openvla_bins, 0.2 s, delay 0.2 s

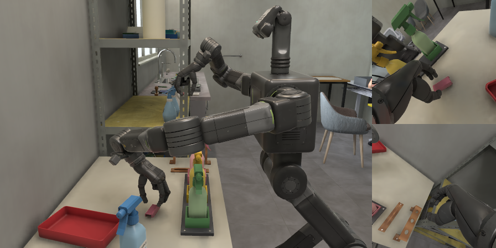R 1 -139 1369, 0 97 26, -100 -1 3, 27, tips 15 26 125, 24 68 125, 7 68 125, -10 40 66, -22 39 59. L -112 257 1036, 0 97 26, -96 -7 26, 36, tips 15 -21 124, 24 -72 126, 7 -73 125, -10 -40 66, -21 -39 59. Base. Camera 564, 0 -97 -26

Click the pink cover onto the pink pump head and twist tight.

128 128 128 128 128 128 72 128 128 128 128 128 128 128 128 128 128 128 128 128 128 128 128 134 130 128 128 128 16 128 129 128 128 128 128 128 126 128 128 128 128 128 128 128 128 128 128
